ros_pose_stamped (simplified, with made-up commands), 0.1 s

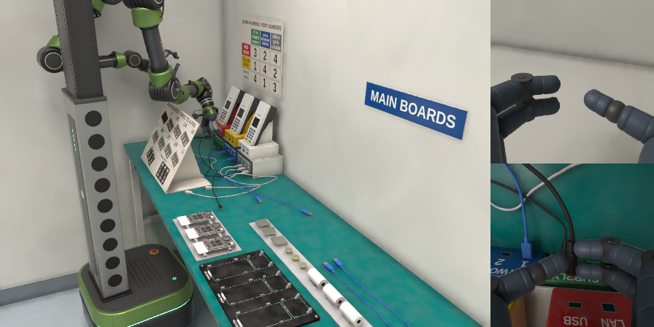R 432 -6 885, 3 0 -100, -7 100 -1, 5, tips 0 -12 129, 12 10 130, -12 10 130. L 391 231 1212, 98 3 19, 19 1 -98, 21, tips 0 19 129, 12 -19 130, -12 -18 131. Base. Camera -471 -1793 1557, 48 79 -38, 85 -52 0
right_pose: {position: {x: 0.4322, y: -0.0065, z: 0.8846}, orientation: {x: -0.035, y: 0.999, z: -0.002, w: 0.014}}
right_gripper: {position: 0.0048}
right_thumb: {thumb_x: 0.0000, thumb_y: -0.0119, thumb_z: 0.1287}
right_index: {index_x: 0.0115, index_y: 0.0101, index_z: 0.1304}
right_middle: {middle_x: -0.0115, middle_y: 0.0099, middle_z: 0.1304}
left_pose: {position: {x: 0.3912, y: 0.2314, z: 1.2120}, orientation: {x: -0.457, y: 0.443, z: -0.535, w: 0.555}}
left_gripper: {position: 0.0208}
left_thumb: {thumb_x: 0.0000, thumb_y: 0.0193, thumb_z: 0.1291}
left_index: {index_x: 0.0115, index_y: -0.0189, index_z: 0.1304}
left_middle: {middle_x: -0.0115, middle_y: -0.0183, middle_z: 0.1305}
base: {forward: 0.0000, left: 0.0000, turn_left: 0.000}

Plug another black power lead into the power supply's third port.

right_pose: {position: {x: 0.4392, y: 0.0195, z: 0.8337}, orientation: {x: 0.020, y: 1.000, z: 0.000, w: 0.005}}
right_gripper: {position: 0.0000}
right_thumb: {thumb_x: 0.0000, thumb_y: -0.0088, thumb_z: 0.1281}
right_index: {index_x: 0.0115, index_y: 0.0051, index_z: 0.1274}
right_middle: {middle_x: -0.0115, middle_y: 0.0059, middle_z: 0.1284}
left_pose: {position: {x: 0.3914, y: 0.2314, z: 1.2119}, orientation: {x: -0.456, y: 0.444, z: -0.536, w: 0.555}}
left_gripper: {position: 0.0212}
left_thumb: {thumb_x: 0.0000, thumb_y: 0.0198, thumb_z: 0.1284}
left_index: {index_x: 0.0115, index_y: -0.0189, index_z: 0.1303}
left_middle: {middle_x: -0.0115, middle_y: -0.0191, middle_z: 0.1306}
